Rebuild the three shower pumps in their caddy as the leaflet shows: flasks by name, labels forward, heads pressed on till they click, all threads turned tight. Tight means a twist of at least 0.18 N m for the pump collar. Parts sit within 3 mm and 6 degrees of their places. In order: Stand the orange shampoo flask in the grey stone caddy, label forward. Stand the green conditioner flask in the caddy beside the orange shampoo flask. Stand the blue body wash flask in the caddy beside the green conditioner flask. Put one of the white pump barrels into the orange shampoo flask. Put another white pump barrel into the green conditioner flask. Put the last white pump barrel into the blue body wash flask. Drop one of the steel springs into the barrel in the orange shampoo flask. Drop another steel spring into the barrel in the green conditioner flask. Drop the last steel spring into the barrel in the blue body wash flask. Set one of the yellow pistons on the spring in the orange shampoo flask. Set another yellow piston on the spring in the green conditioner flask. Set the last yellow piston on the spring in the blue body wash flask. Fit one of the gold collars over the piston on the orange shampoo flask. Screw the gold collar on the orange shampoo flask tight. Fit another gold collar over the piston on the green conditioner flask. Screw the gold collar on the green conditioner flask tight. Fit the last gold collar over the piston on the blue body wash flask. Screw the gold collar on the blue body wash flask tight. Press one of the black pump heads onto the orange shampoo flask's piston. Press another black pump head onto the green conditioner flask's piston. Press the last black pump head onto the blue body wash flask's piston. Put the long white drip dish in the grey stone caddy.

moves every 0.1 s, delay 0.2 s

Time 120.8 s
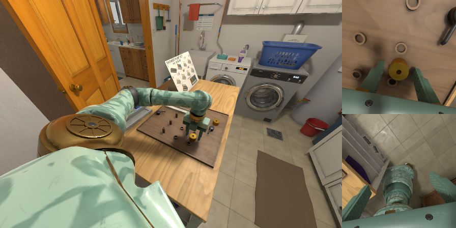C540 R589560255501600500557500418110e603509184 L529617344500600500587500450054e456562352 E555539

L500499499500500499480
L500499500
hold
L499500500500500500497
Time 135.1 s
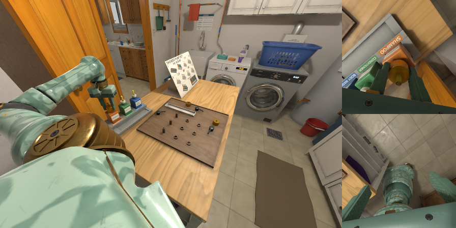C540 R589560255501600500557500418110e604509184 L417593374500600500400500506034e393553308 E555539

L501502500499558499500e507520504
L501502499500555499500
L502502499500535499500
L501502499499514500497
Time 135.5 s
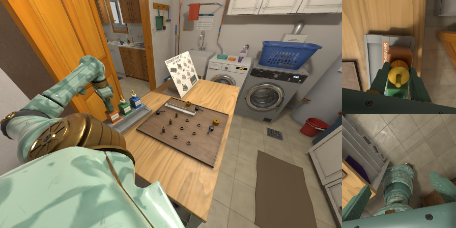C540 R589560255501600501557500418110e603509184 L417593374500600500437500577034e395560309 E555539

L501501499499502500509
hold
hold
hold
hold
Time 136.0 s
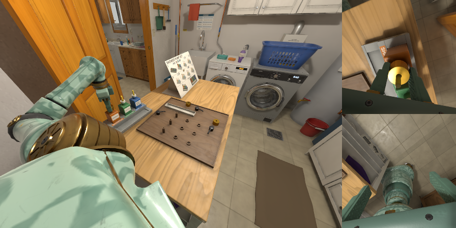C540 R589560255501600500557500418110e603509184 L417593374500600501455499589034e396563309 E555539

L501501499499500499513
hold
L500500500500499500500
hold
L499500499500487500500
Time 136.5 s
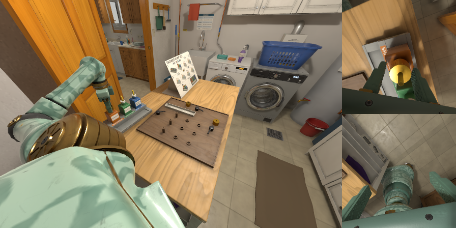C540 R589560255501600500557500418110e603509184 L417594374500600500455500589047e396563309 E555539

L499500499500466500500e496491497
L499499500500449500500
L500499500501443500500e494483496
L500499500501442500500
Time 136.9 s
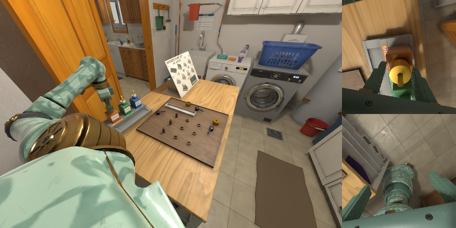C540 R589560255501600500557500418110e603509184 L417594374500600500437500578047e395562309 E555539

L500499499501442500500e495482496
L499499499500442500500
L500499500500442500500e497483498
L500499500500442500500
